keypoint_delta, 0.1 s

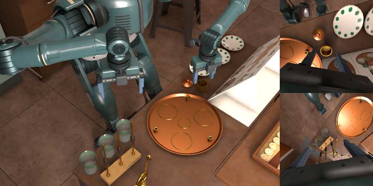R -64 837 707, 0 100 -1, 99 0 17, 110. L 249 1048 956, 0 100 1, 94 0 34, 64. Base. Camera 1119, -1 77 64, 100 1 0

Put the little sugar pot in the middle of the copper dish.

R500500500 L500508499492500497507500503 B500500500
